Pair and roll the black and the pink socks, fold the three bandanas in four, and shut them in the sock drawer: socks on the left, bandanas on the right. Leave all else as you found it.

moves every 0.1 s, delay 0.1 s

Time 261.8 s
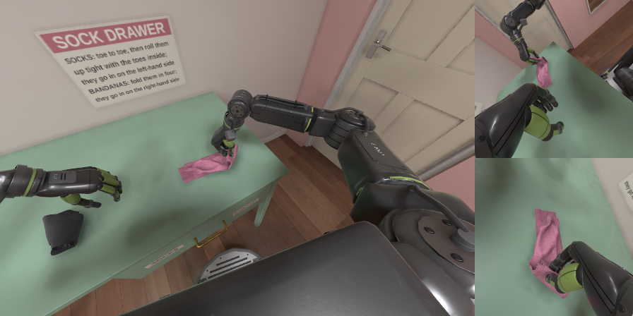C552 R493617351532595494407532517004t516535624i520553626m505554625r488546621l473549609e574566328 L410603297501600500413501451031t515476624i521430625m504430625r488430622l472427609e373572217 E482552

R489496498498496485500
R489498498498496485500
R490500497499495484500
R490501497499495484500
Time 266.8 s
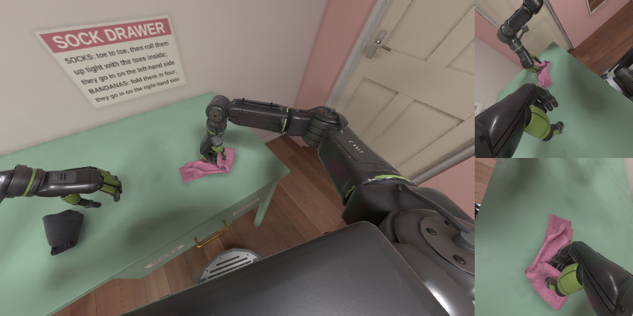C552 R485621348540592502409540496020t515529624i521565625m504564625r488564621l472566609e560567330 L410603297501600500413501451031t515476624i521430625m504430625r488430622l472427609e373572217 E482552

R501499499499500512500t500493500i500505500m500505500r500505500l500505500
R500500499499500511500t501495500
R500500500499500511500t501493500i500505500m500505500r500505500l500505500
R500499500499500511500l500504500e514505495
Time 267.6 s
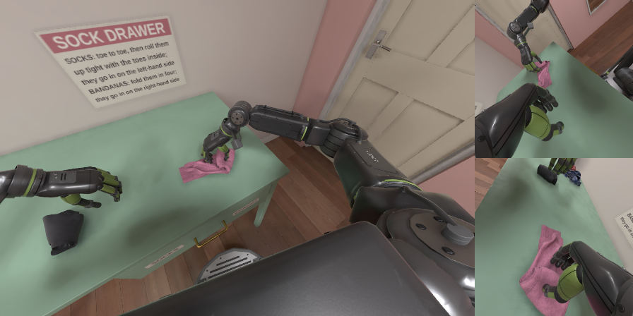C552 R483621348506600500400506495045t515514624i521575625m504574625r488575621l472577609e574573326 L410603297501600500413501451031t515476624i521430625m504430625r488430622l472427609e373572216 E482552

R501483499t500500501i500503500m500504500r500504500l500504500
R501482499t500502501
R501482500t500502501i500503500
R501486500t500501500r500501500
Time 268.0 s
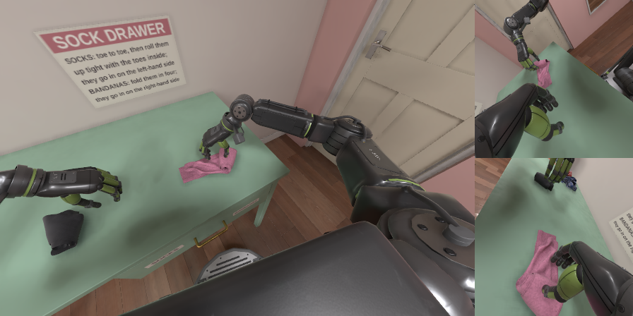C552 R483614348504600500400504495049t515514624i521578625m504579626r488579621l472581609e575572326 L410603297501600500413501451031t515476624i521430625m504430625r488430622l472427609e373572216 E482552

R501490499r500501500
hold
hold
R501499499
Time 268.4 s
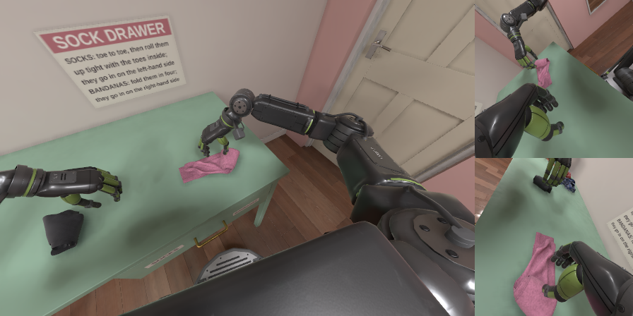C552 R483611348504600500400504495050t515514624i521579625m504579626r487580621l472581609e575570327 L410603297501600500413501451031t515476624i521430625m504430625r488430622l472427609e373572217 E482552

hold
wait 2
Rt500501500i500499500m500499500r500499500
R505499500500502501500t500504500i500498500l500499500
R510499500500505503500t501510499i500496500m500497499r500496500l500496500
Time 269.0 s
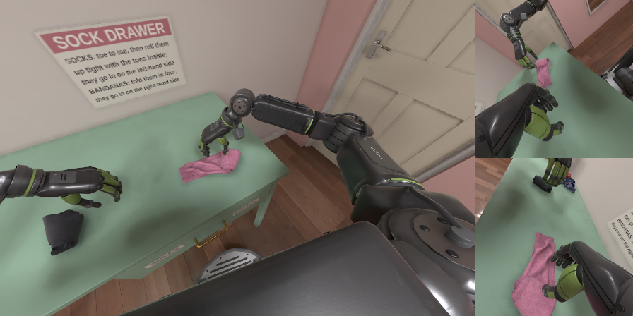C552 R483611348504600500400504495050t515514624i521579625m504579626r487580621l472581609e575570327 L410603297501600500413501451031t515476624i521430625m504430625r488430622l472427609e373572216 E482552

R516499501501509505500t500505500i500498500m500498500
R522499502501512506500t501513498i500493499m500495499r500494500l500494500
R524499501501513507500t499501500i500495500m500495500
R524500501501513508500t500503500i500498500m500499500r500495500l500496500
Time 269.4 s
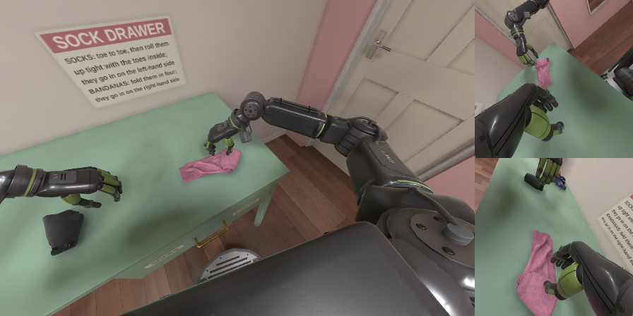C552 R489611349498600501400498507038t516523624i521575625m504576625r488575621l472577609e584571323 L410603297501600500413501451031t515476624i521430625m504430625r488430622l472427609e373572216 E482552

R522501501501513508500t500511497i500494499m500496499r500496500l500496500
R521502500501511508500t500501500i500499500m501500500e528498482
R517505498502506511500t501511497i500493499m501496499
R513509497503502513500t499493502i500500501m500497501
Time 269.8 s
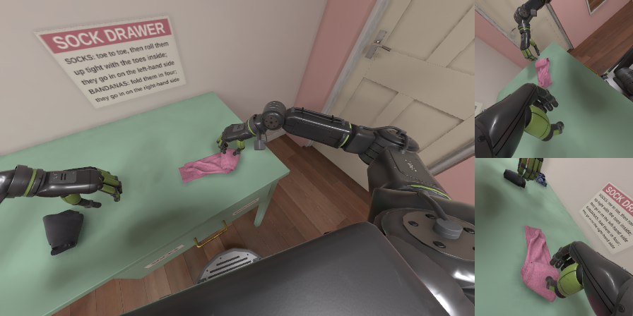C552 R498611349486599504404485526024t516532622i521569624m504571624r488570621l472572609e598571315 L410603297501600500413501451031t515476624i521430625m504430625r488430622l472427609e373572217 E482552

R510513497503500512500t500503500i500498500m500499500
R507515498503500510500t499492502i500502501m500499501
R504520499
R501522499
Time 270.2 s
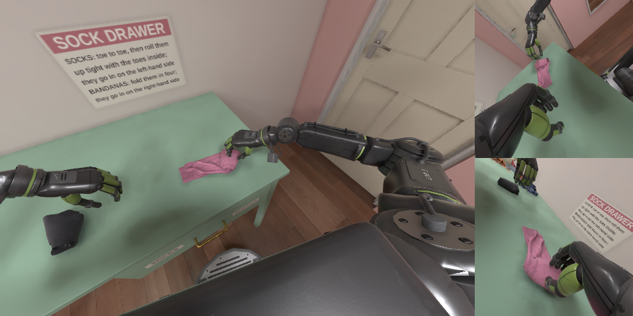C552 R501617349469595509409468526024t515530623i521568625m504570625r488570621l472571609e606573307 L410603297501600500413501451031t515476624i521430625m504430625r488430622l472427609e373572217 E482552

R500518499
R500511499
R500505499
R501501499
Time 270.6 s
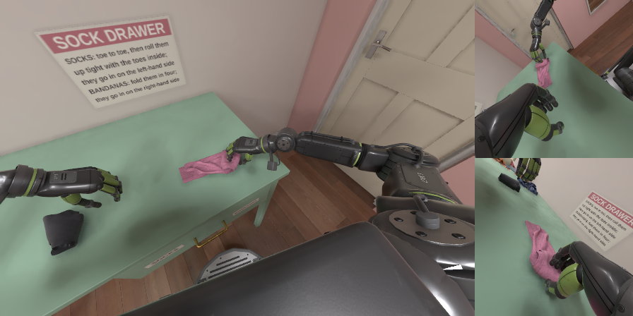C552 R501625349468594509409467526029t515525624i521569625m504569625r488570621l472571609e605576306 L410603297501600500413501451031t515476624i521430625m504430625r488430622l472427609e373572217 E482552

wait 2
Rm499500500
hold
R500499499500500501500
R499499500
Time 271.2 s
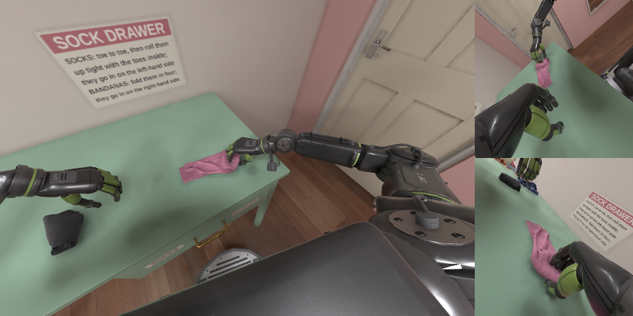C552 R501625349468594509409467526029t515525624i521569625m504569625r488570621l472571609e605577306 L410603297501600500413501451031t515476624i521430625m504430625r488430622l472427609e373572217 E482552

R500499500i501499500
hold
Rm501500500
hold
Rt500502500i499498500m500499500r500494500l500494500
Rt501507499i499496499m500498499
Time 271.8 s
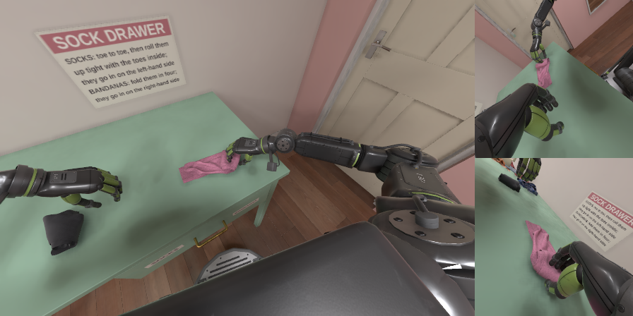C552 R501625349468594509410466526029t515525624i522568625m504569625r488569621l472571609e605577306 L410603297501600500413501451031t515476624i521430625m504430625r488430622l472427609e373572217 E482552

R500500499500500501500t501515497i499492498m500496499r500494500
R499500499t502522493i500488497m500493498l501497500
R499500500501500502500t503526490i500486496m500491498r500498500
R500500500501500502500i500488496r500497500l500497500
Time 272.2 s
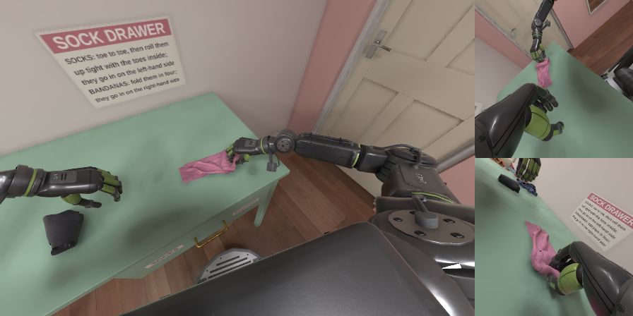C552 R501625349466594509410465526008t516540621i521561624m504564624r488563622l472565609e605577306 L410603297501600500413501451031t515476624i521430625m504430625r488430622l472427609e373572217 E482552

R500500499501500502500t502518492i499486495m500493498r500496500l500497500
R500500499r500496500l500497500
R500500500500500502500t502519491i499485495m501492498l500497500
R500500500500500502500t503520491i499484495r500497500
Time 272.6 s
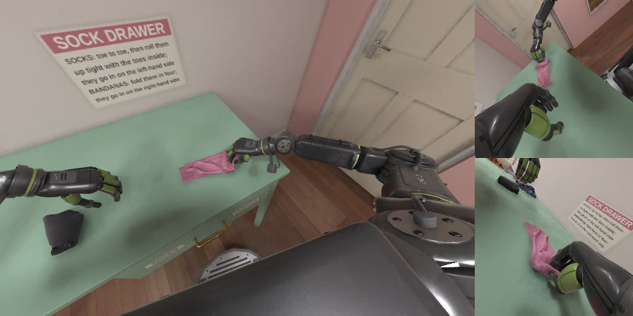C552 R500625349464593511411463526004t516542621i521561624m504561624r487560622l472562609e605578305 L410603297501600500413501451031t515476624i521430625m504430625r488430622l472427609e373572217 E482552

R500500499501500502500t503521490m501492497r500497500l500498500
R499500499t503522490i499483494m500491497r500496500l500498500
R499501500501500502500i499482493l500498500
Rm500491497r500497499l500498500
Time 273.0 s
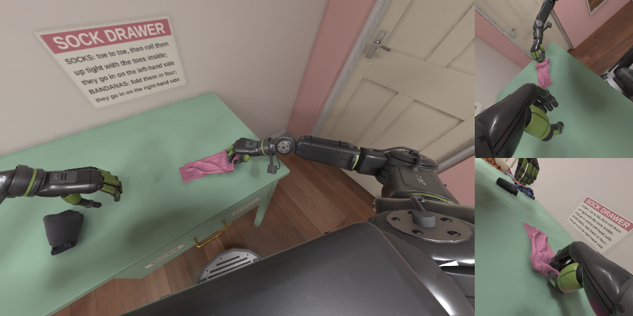C552 R500626349461591511412460525003t516542621i522560625m504560625r487557622l472559610e605578305 L410603297501600500413501451031t515476624i521430625m504430625r488430622l472427609e373572217 E482552

R500501499500500502500t502523489i498481493m500491497r500497499l500498500
Rm500491496
Rt503524488m501490496l500498500
Rt503525488i500480492m501490496r501497500
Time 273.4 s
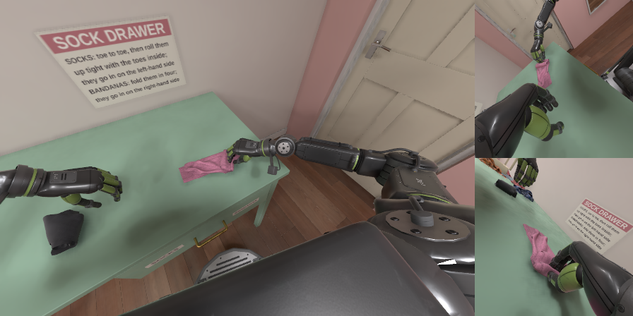C552 R499626349459590512413457525003t516542622i520560626m504559625r487556622l472557610e605579304 L410603297501600500413501451031t515476624i521430625m504430625r488430622l472427609e373572217 E482552

hold
hold
Ri497480492m500489495r500497499l500499500
Rt502526487
Rr500497499
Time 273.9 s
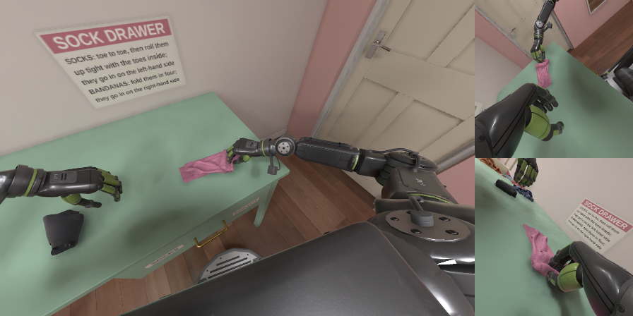C552 R499626349459590512413457525002t517542622i522560626m504559625r488555623l472555610e605579304 L410603297501600500413501451031t515476624i521430625m504430625r488430622l472427609e373572217 E482552

Ri500479492l500499500
hold
Rr500497499
Rt503527486l501499500
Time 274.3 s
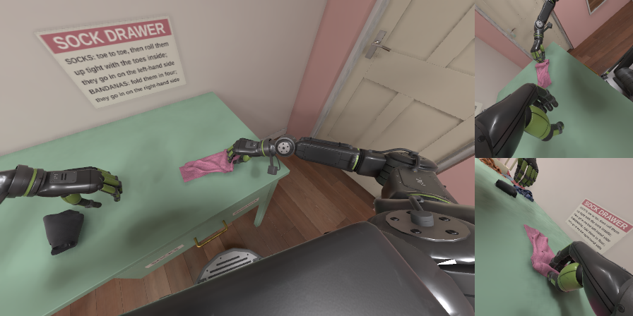C552 R499626349459590512413457525002t516542622i522559626m503558625r487554622l472554610e605579304 L410603297501600500413501451031t515476624i521430625m504430625r488430622l472427609e373572217 E482552

Ri497479491m502489495
hold
R500500499500500498500
R499497500499500496500
R497494500498499492500
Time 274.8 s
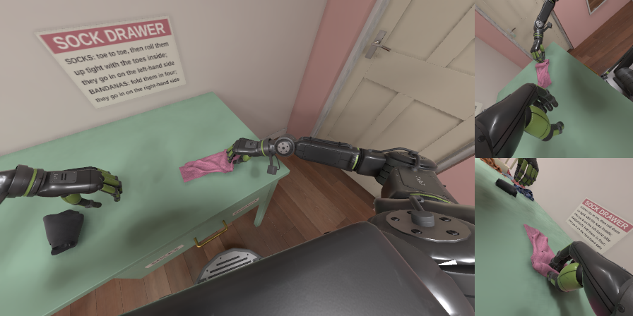C552 R499626349460591512412459525002t517542622i521559626m505558625r487553622l473553610e605579305 L410603297501600500413501451031t515476624i521430625m504430625r488430622l472427609e373572217 E482552

R495490500496498487500
R493487501496498485500
R492486501496498484500
R492487501496497484500m500490496e478488523
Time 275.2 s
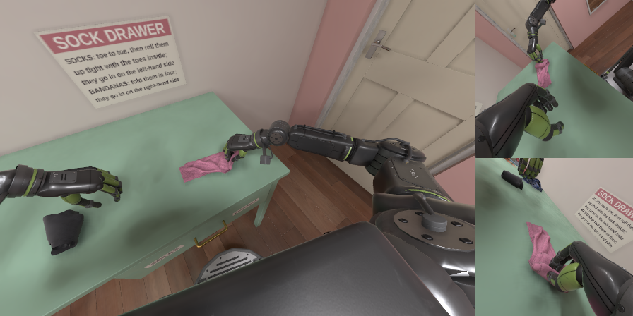C552 R497622350478597506406477525002t517541623i521559626m505558625r487552622l473553610e600576310 L410603297501600500413501451031t515476624i521430625m504430625r488430622l472427609e373572217 E482552

R492487500497496484500
R492489500498496484500m500490496
R491490500498495485500
R490491500498495485500
